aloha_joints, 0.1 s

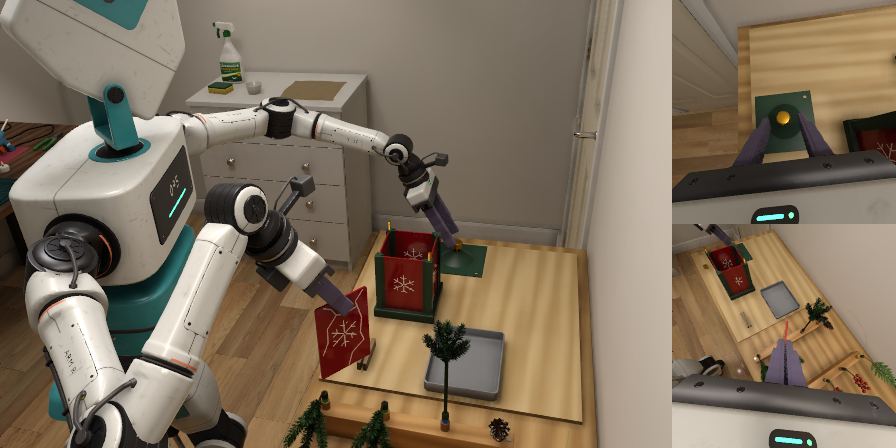R joints 67 58 -35 127 -93 95 22, 441 -196 335, 43 34 -84, 63 -78 1, 2. L joints 76 52 -91 63 -92 46 0, 664 409 79, 48 -10 -87, -20 -98 0, 52. Torso joints 385. Base. Camera 524 -963 924, -9 86 -50, 100 6 -7
[1.332, 0.908, -1.591, 1.104, -1.611, 0.801, 0.008, 0.41, 1.173, 1.014, -0.615, 2.211, -1.621, 1.660, 0.389, 0.02, 0.385, 0.000, 0.000, 0.000]

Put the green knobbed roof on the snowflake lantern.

[1.294, 0.845, -1.583, 1.008, -1.592, 0.767, -0.036, 0.41, 1.172, 1.015, -0.614, 2.212, -1.620, 1.660, 0.389, 0.00, 0.385, 0.000, 0.000, 0.000]
